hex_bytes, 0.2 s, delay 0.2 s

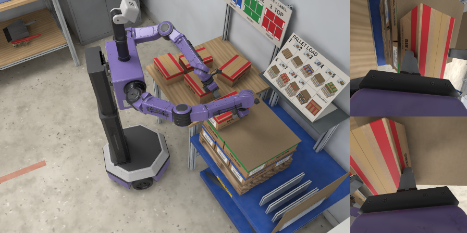R 313 1447 1079, -11 97 20, 49 22 -84, 0. L 231 1451 1215, 51 82 -27, 30 -46 -84, 0. Base. Camera 1705, -1 80 60, 100 2 0

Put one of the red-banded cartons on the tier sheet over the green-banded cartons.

7FE8437AE800800800FFF8167E47AA800800800FEA800800800
